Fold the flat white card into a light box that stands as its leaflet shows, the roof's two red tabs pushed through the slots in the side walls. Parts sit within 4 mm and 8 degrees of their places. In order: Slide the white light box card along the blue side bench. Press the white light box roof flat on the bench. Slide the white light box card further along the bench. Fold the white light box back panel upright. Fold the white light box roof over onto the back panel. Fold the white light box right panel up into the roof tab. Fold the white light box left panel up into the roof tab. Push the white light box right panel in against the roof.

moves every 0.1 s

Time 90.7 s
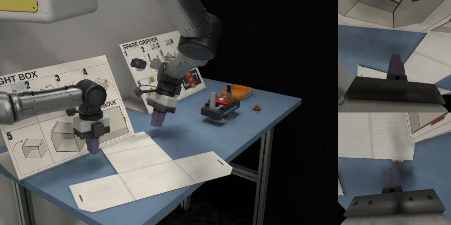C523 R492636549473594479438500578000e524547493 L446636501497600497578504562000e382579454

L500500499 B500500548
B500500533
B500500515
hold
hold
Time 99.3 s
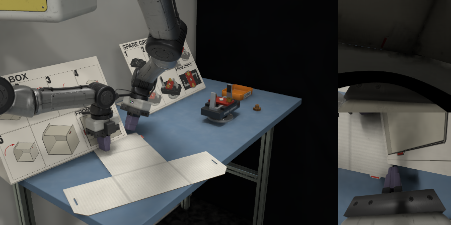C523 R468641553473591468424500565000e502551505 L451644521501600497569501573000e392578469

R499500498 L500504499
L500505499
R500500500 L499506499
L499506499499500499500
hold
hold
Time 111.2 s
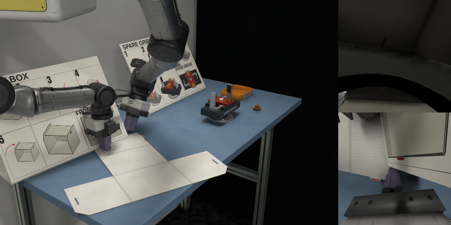C523 R468641552474591469424500565000e504551505 L452644522503600498567499574000e392578469

R495501494 L505511502500502496500
hold
R495502493 L506511503
hold
hold
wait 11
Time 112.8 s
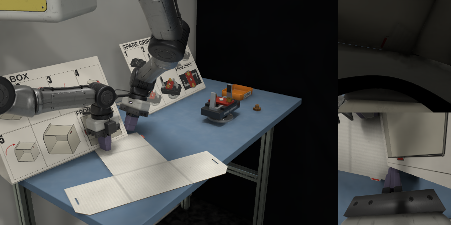C523 R468641552474592469424500565000e504551505 L452644522503600498567500574000e392578469

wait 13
R494502493 L506511503
R493503492
R493503492498499502500
L507511503
L507511504
R492503491 L507511504501502495500
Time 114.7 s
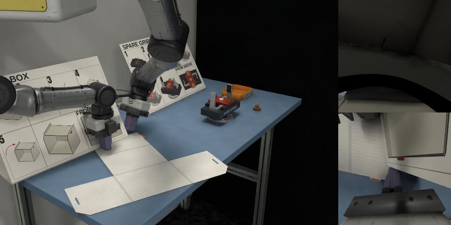C523 R468641552474591469424500565000e504551505 L452644522503600498567500574000e393578469

hold
hold
hold
hold
hold
L506511503
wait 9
L506511503501503496500
hold
hold
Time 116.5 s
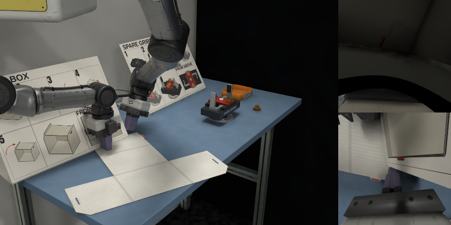C523 R468641552474591469424500565000e504551505 L453644522504600498568499573000e393578469

hold
hold
hold
hold
hold
hold
hold
hold
hold
hold
R491503490 L505512502
hold
hold
hold
L506513502
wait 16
L505513502
hold
hold
hold
hold
hold
hold
hold
hold
hold
hold
L505513502
hold
hold
hold
hold
hold
hold
hold
hold
hold
hold
hold
L505513502
hold
hold
hold
hold
hold
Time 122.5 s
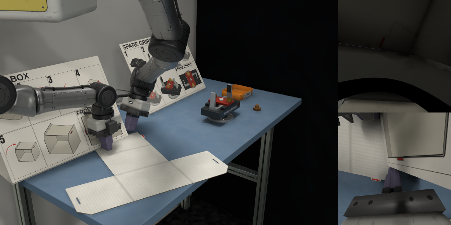C523 R468641552474592469424500565000e504551505 L453644523503600499568499573000e393578469

R490503489
L506513503
hold
L506513503500503496500
hold
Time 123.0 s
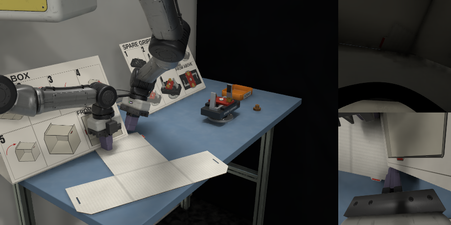C523 R468641552474592470424500565000e504551504 L453644523503600498568499573000e393578470

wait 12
L506513503500502496500
hold
hold
hold
hold
hold
hold
hold
hold
R489504489
hold
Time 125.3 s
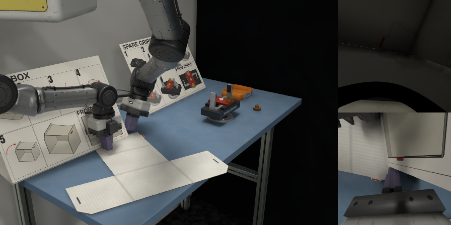C523 R468641552474592470424500565000e504551504 L453644523502600498568500573000e393578470

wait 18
R489503489 L505513502
hold
hold
hold
Le498499510
hold
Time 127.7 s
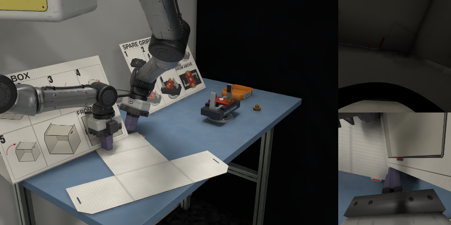C523 R468641553474592470424500565000e504551504 L453644523503600498568500573000e393578471

Le497500512
L505514502
hold
hold
hold
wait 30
